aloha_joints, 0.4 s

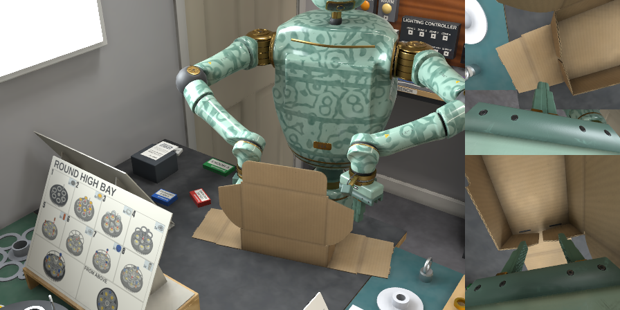R joints 93 27 -111 91 110 -81 -4, 481 -131 84, 1 -1 -100, 100 5 1, 63. L joints 95 38 -110 104 110 -84 62, 442 171 106, 0 0 -100, -50 -86 0, 0. Torso joints 389. Base. Camera 1659 317 1000, -80 -34 -50, -37 93 -4
[1.664, 0.655, -1.924, 1.824, 1.912, -1.466, 1.075, 0.00, 1.620, 0.466, -1.936, 1.582, 1.925, -1.420, -0.077, 0.57, 0.389, 0.000, 0.000, 0.000]

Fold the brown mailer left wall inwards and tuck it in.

[1.608, 0.832, -1.958, 1.733, 1.855, -1.382, 1.215, 0.00, 1.597, 0.454, -1.934, 1.540, 1.932, -1.416, -0.111, 0.58, 0.388, 0.000, 0.000, 0.000]
